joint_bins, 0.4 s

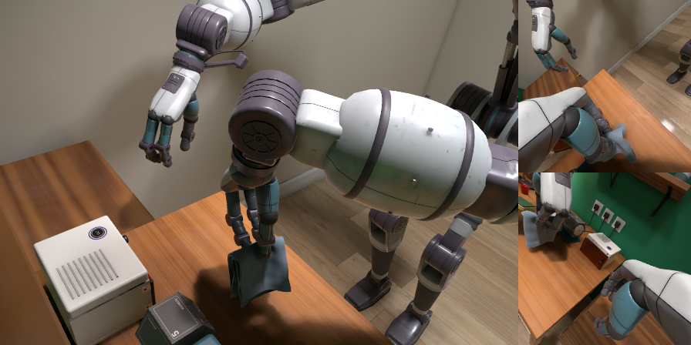R joints 61 55 -41 103 -127 60 -163, 749 -304 872, 2 2 -100, 94 33 2, 45, tips 21 25 153, 30 91 155, 6 91 154. L joints 89 18 -65 75 72 -89 -49, 775 0 883, 6 40 -92, 15 90 40, 5, tips 21 -37 154, 30 -62 155, 6 -63 154. Torso joints 470. Camera 1100 324 1377, -55 -57 -61, -77 63 9

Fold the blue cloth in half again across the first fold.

128 128 128 128 128 128 128 97 128 128 128 128 128 128 128 128 128 128 128 128 129 128 128 129 0 128 128 128 128 128 128 128 128 128 128
